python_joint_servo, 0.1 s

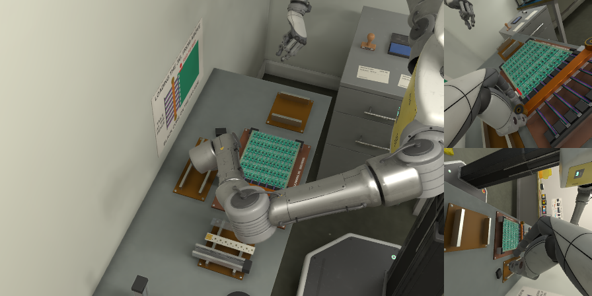R joints 31 87 -45 97 142 -68 -147, 512 -426 211, 48 43 -76, -67 74 0, 3, tips 16 37 135, 17 65 136, 7 47 80, -11 43 71. L joints 65 38 -85 91 102 -42 -52, 577 34 66, 1 1 -100, 23 97 1, 8, tips 16 -34 133, 17 -68 135, 7 -49 68, -11 -46 60. Torso joints 821. Base. Camera 318 1043 1465, 17 -62 -77, -96 -28 1
right.servo_j([0.542, 1.511, -0.780, 1.687, 2.481, -1.187, -2.569])
right.gripper.move(0.003)
right.move_thumb(0.016, 0.037, 0.135)
right.move_index(0.017, 0.065, 0.136)
right.move_middle(0.007, 0.047, 0.080)
right.move_ring(-0.011, 0.043, 0.071)
left.servo_j([1.134, 0.660, -1.491, 1.589, 1.779, -0.731, -0.899])
left.gripper.move(0.008)
left.move_thumb(0.016, -0.034, 0.133)
left.move_index(0.017, -0.068, 0.135)
left.move_middle(0.007, -0.049, 0.068)
left.move_ring(-0.011, -0.046, 0.060)
torso.move(0.821)
base.move(0.000, 0.000, 0.000)

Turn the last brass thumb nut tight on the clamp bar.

right.servo_j([0.541, 1.510, -0.780, 1.684, 2.482, -1.189, -2.571])
right.move_middle(0.006, 0.047, 0.079)
right.move_ring(-0.011, 0.043, 0.070)
left.servo_j([1.142, 0.536, -1.393, 1.365, 1.952, -1.092, -1.410])
left.gripper.move(0.000)
left.move_thumb(0.020, -0.071, 0.116)
left.move_index(0.024, -0.032, 0.116)
left.move_middle(0.007, -0.048, 0.068)
